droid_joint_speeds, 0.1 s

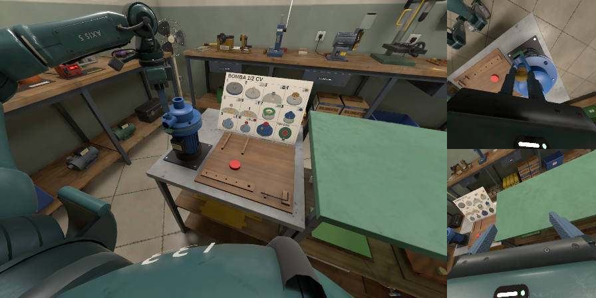R joints 104 120 -37 111 -63 93 10, 214 -502 483, 86 4 -50, -4 -99 -14, 110. L joints 124 60 -110 91 -73 99 163, 463 362 274, 0 -1 -100, 72 70 0, 25. Torso joints 322. Base. Head 20 42. Camera 107 29 496, 69 26 -68, 35 -94 0

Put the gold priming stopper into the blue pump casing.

[0.00, 0.00, 0.00, 0.00, 0.00, 0.00, 0.00, 0.00, -0.04, 0.00, -0.01, -0.02, -0.02, -0.05, -0.02, 1.00, 0.000, 0.000, 0.000, 0.00, 0.00, 0.00]
